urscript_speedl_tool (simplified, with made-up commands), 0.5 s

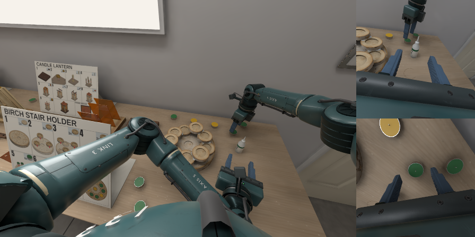R 293 486 474, -5 100 5, 72 0 69, 62. L 208 408 232, 43 24 87, 89 0 -45, 56. Base. Head 12 42. Camera 540, 0 67 74, 100 0 0

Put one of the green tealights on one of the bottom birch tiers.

right: speedl(in_tool([-0.003, 0.000, 0.038, 0.00, 0.00, 0.00]), a=5)
right: rq_move(111)
left: speedl(in_tool([0.000, 0.000, 0.000, 0.00, 0.00, 0.00]), a=5)
left: rq_move(126)
set_base([0.000, 0.000, 0.000])
set_head([0.00, 0.00])
